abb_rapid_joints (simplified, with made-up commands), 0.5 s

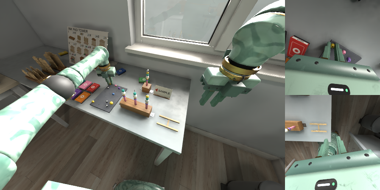R joints 136 47 -108 121 -100 102 -142, 440 -188 212, 0 1 -100, 0 -100 -1, 26. L joints 86 22 -56 35 94 -110 49, 690 316 23, 1 0 -100, 9 -100 0, 14. Torso joints 205. Base. Camera 205 11 475, 66 9 -74, 14 -99 0
T_ROB_R: MoveAbsJ [136.3,46.6,-107.8,120.7,-99.8,101.6,-141.8], v10, fine, tool0;
T_ROB_R: g_MoveTo 26.5;
T_ROB_L: MoveAbsJ [86.4,21.5,-56.4,35.3,94.1,-109.8,48.9], v10, fine, tool0;
T_ROB_L: g_MoveTo 13.7;
Set_torso [204.8];
Set_base [0.0,0.0,0.0];

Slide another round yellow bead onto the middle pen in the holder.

T_ROB_L: MoveAbsJ [86.4,26.3,-55.4,51.6,102.8,-122.3,65.1], v150, fine, tool0;
T_ROB_L: g_MoveTo 9.8;
